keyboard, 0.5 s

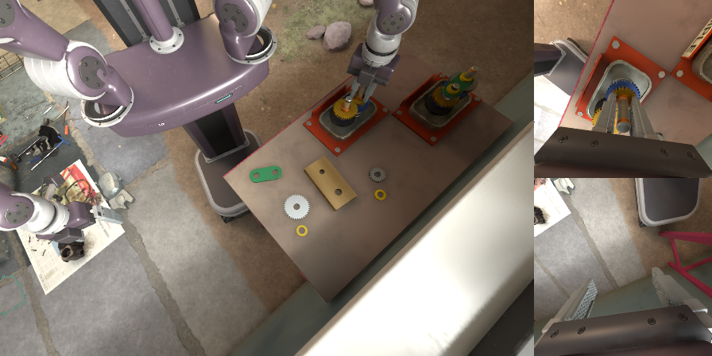R -485 591 89, 0 100 0, 91 0 42, 94. L 206 541 424, 1 100 0, 87 -1 -50, 25. Base. Camera 1453, -8 94 34, 100 8 0

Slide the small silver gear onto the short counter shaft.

L> r3 z30
